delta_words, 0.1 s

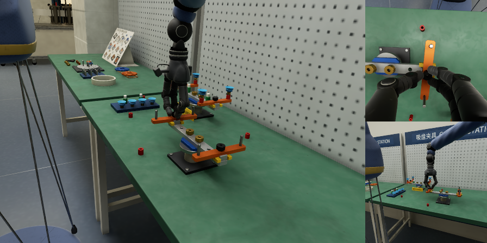R -4 319 866, 0 100 0, -49 0 87, 8, tips 0 -17 175, 15 12 177, -15 14 177. Base. Camera 446, 2 38 92, 100 -6 0

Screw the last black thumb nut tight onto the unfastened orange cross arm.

R up 2 cw 14 close 8t500538476i500471484m500468482 B500500500
